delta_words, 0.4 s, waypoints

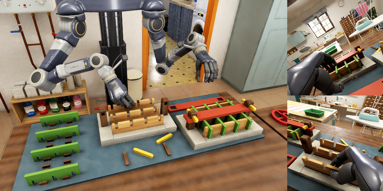R -52 509 702, 47 88 11, 26 -2 -96, 5, tips 15 35 124, 24 55 126, 6 55 125, -10 42 56, -22 41 51. L 282 432 796, -4 88 -47, -25 45 86, 55, tips 15 -12 124, 21 -82 125, 4 -82 125, -12 -82 122, -28 -84 109. Base. Camera 596, 0 55 83, 100 -1 0

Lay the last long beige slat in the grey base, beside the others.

R down 4 tipaway 0 close 5t502517494i498491497m500492496r500499501l500500500 L right 0 tipaway 0 open 1t500500500i500500500m500500500r500500500l500500500 B500500500
